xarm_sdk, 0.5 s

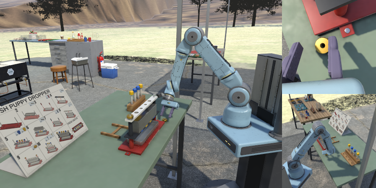R 459 -141 45, 48 47 -75, 70 -71 0, 45. Camera 799 1012 596, -17 -93 -33, -98 19 -2
arm.set_servo_cartesian([459.5, -140.9, 44.5, 179.7, -41.7, 44.8])
arm.set_gripper_position(533)

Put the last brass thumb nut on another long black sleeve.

arm.set_servo_cartesian([460.7, -141.6, 29.7, 179.6, -42.2, 45.4])
